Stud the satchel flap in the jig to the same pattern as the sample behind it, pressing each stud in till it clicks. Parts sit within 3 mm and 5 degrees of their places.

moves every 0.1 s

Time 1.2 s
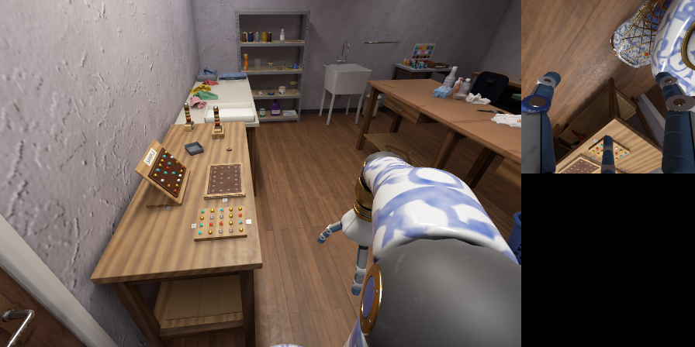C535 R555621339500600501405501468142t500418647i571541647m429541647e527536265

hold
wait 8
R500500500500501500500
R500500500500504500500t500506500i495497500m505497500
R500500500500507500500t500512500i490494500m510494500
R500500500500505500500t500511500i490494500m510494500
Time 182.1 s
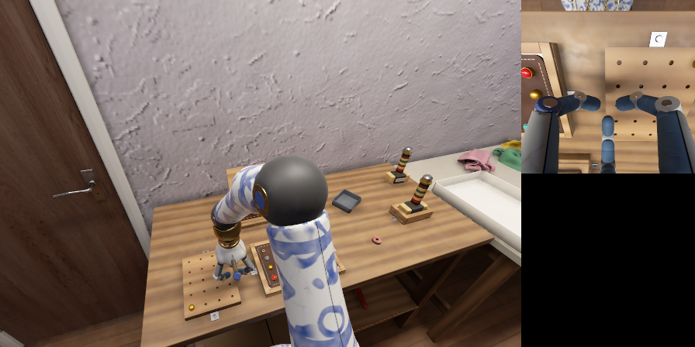C535 R477668358500600500402500521025t500480632i518510633m482510632e509548310

R460501467
R461501467500500500500
R461501467
R462501468
R467502473
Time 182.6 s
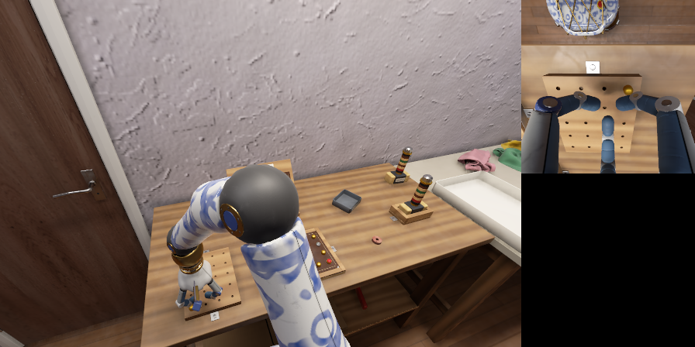C535 R453669338501600500402501521025t500480632i518510633m482510632e499548304

R475503480
R487502489
hold
R500500500
hold
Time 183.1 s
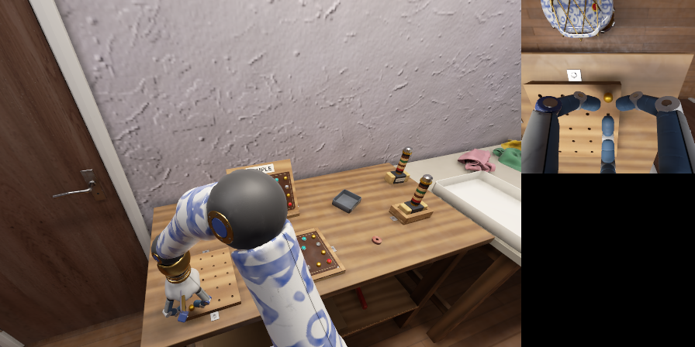C535 R448670334500600500402500521025t500480632i518510633m482510632e496548303

R500502500
R500510500
R500517499
R500517499
R501512500t500503500i498499500m502499500
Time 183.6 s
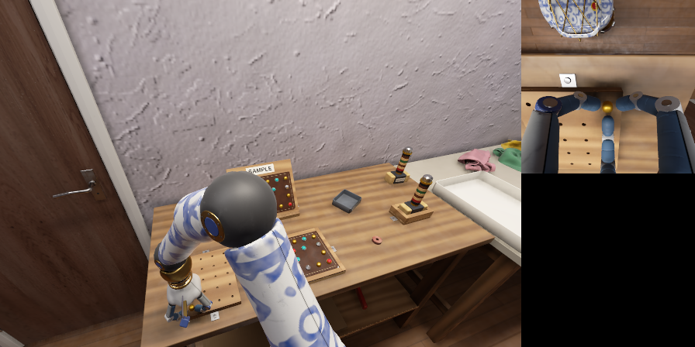C535 R448676333500600500402500521025t500480632i518510633m482510632e493551305

R500506501t500505500i496497500m504498500
R500503500t500505500m504498500
Rt500504500i496498500m504498500
Rt500504500i496498500m504498500
Ri496498500m504498500
Rt500500499i498499499m502499499
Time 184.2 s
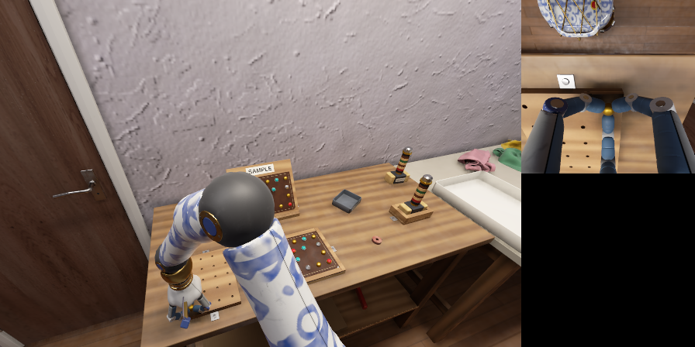C535 R448677334500600500402500521013t500486633i513507632m487507632e492552306

Rt500504496i494496495m506496495
Rt500507494i489494491m511494491
R500498500t500509494i488493491m512493491
R500493500t500508495i489494492
R500485500
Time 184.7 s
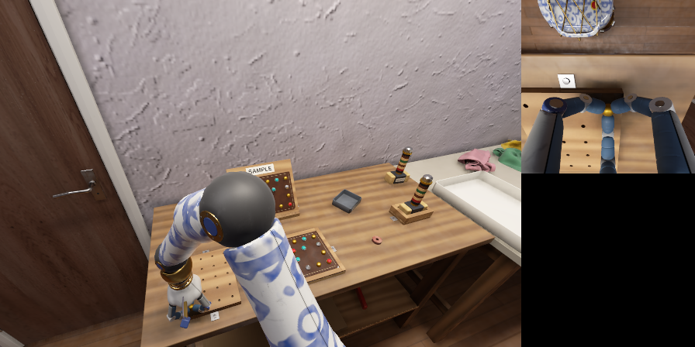C535 R448676334500600500402500521011t500487631i512506631m488507631e493551305

R502480502
R510482510
R520488518
R530493527
R536496534
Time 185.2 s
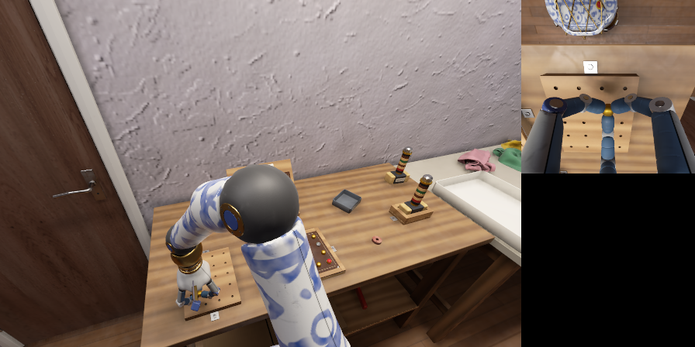C535 R456668341500600500402500521011t500487631i512506631m488506631e500548305

R539498537
R539499537
R539499536
R539500536
R539501536
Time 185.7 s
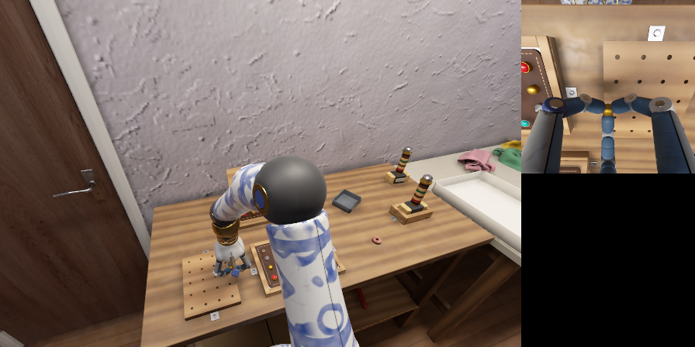C535 R478668362500600500402500521011t500487631i512506631m488506631e510549312

R539501536
R539501536
R538502535
R532503530
R524503523
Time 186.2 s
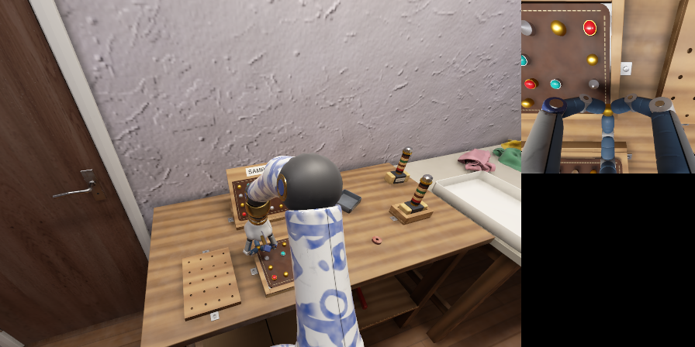C535 R498669381500600500402500521011t500487631i512506631m488506631e519554322

R513501513
hold
hold
hold
R500510499
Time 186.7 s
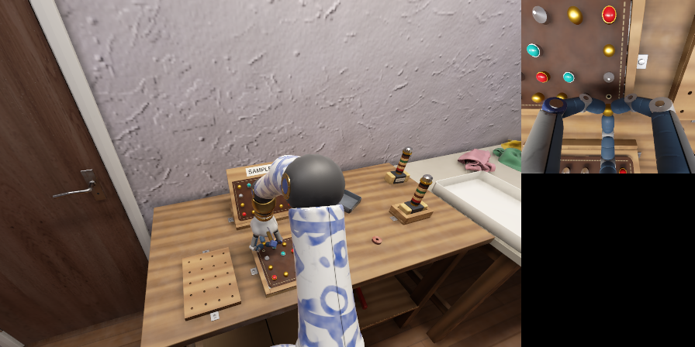C535 R502669384500600500402500521011t500487631i512506631m488506631e520555323

R499519499
R499518500
R500513499
R500506499
R500502500
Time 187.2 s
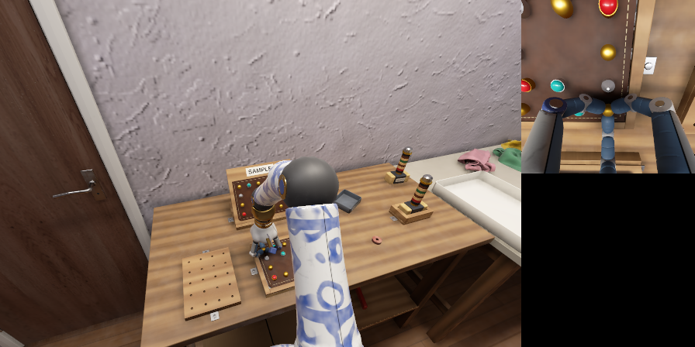C535 R501677384500600500402500521011t500487631i512507631m488507631e519558327

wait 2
Rt500504498i494496497m506497497
R500500500t500499500i499500500m501500500
Ri501500500m499500500
R500500500t500498500i501501500m498501500
Rt500498500i502501500
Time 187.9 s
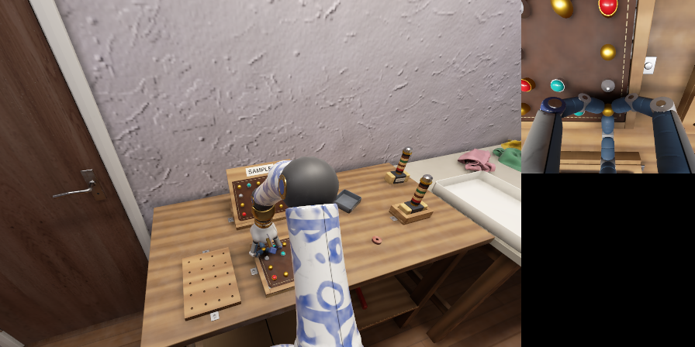C535 R501677384500600500402500521014t500485631i513507632m487507632e519558327

R500498500t500497500i502502500m498501500
R500495500t500497500i503502500m497502500
R500492500t500502501i498499501m502500501
R500491500t500504501m503499501
R500491500
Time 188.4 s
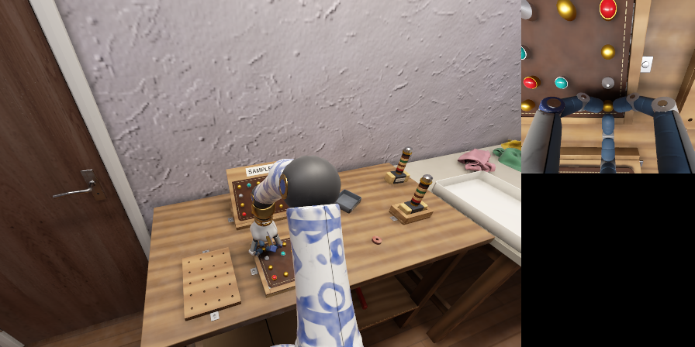C535 R501674384500600500402500521015t500485632i514508632m486508632e519557325

Rt500504500i496498500m504497500
Rt500504500i496498500m504497500
R500500500t500504500i496497500m504497500
R500500500t500504500i496497500m504498500
R500503500t500504500i496497500m505498500
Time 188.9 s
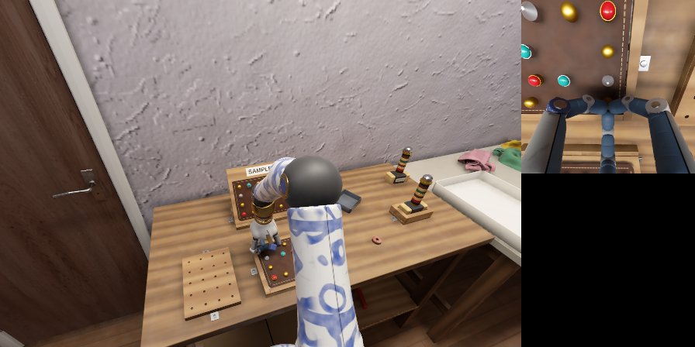C535 R501673384500600500402500521003t500491632i508504633m492504633e520556325

R500506500t500504500i495498500m505498500
R500510500t500501500i498499499m502499499
R500515500t500504497i494497496m505497496
R500516500t500508495i489494492m510494492
Rt500510494i486492490m514492490
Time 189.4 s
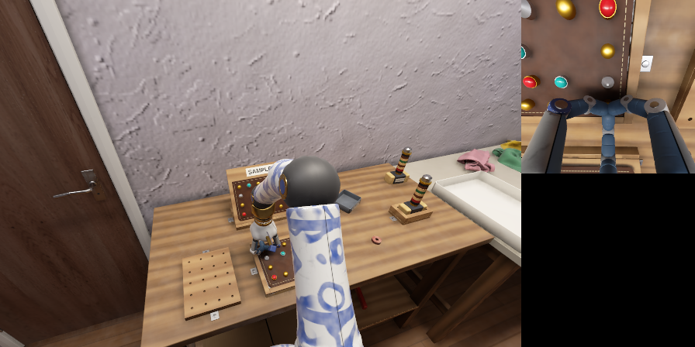C535 R501675385500600501402500521000t500492631i507503630m493505631e519557327

hold
Ri487493492
R500510499t500509496m512492492
R500499499t500504499i493497496m507496496
R501487500t500499501i499500500m501499500
R507479501t500489502i509506502m490505502
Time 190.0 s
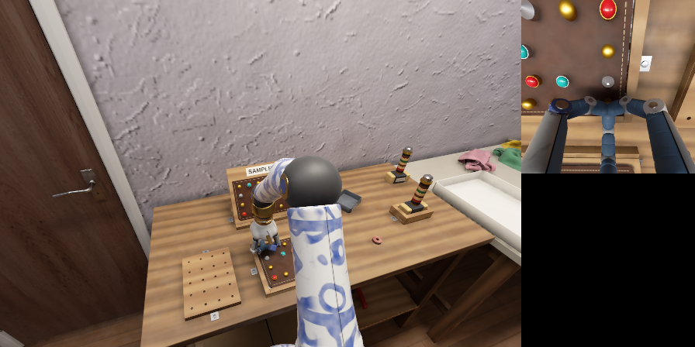C535 R501673384500600500402500521000t500493631i506503631m494504631e520556324

R514476502t500483502i515509502m485508501
R520474505t500481501i518511501m482510501
R524470506t500483503i518510505m482510505
R526467506t500485508i517510511m483510511
R526467507t500482513i516509513m484510513
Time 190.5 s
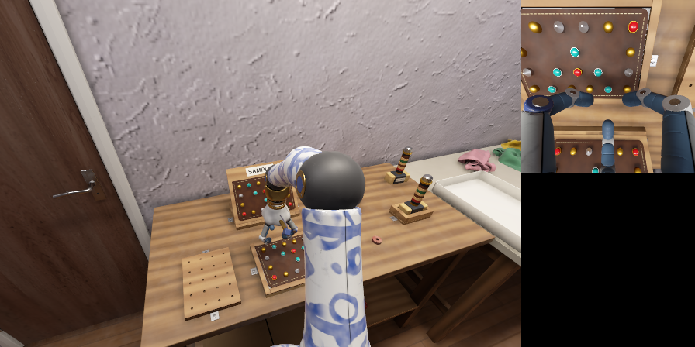C535 R511659386500600501402500521045t500469634i526515635m474515635e525551318

R526468507499500500500t500485510i512507509m488507509
R525469506i507504504m493504504
R521473505
R516480504t500499500
R509489503500501500500
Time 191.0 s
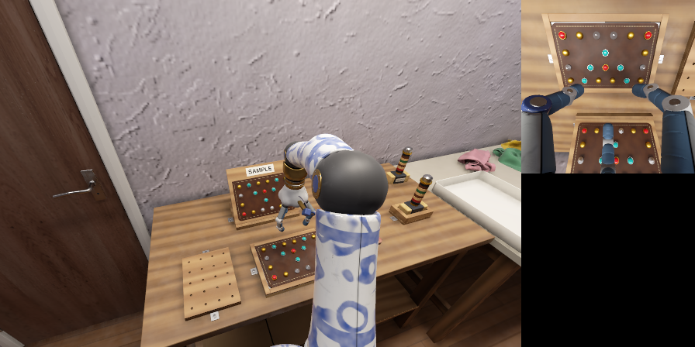C535 R525641390500600500402500521079t500452646i541524646m459524647e530548314

hold
R500500500500500500500
hold
hold
hold
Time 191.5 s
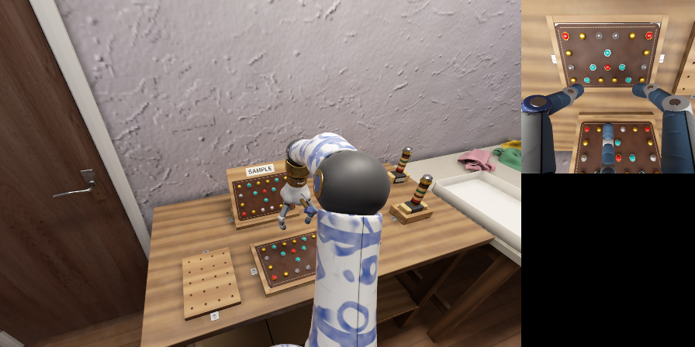C535 R526640390500600500402500522080t500452647i541524646m459524647e530548314

hold
hold
hold
hold
hold
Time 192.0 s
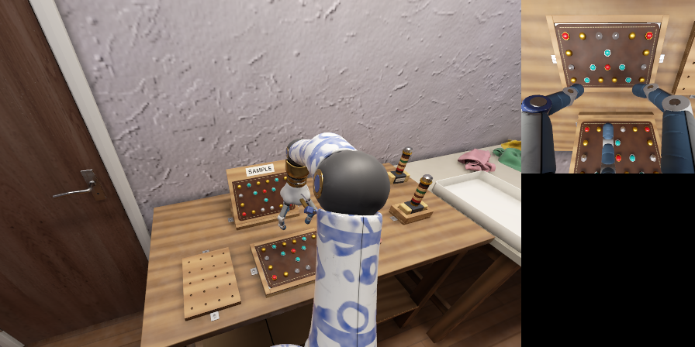C535 R526640390500600500402500522080t500452647i541524646m459524647e530548314

done
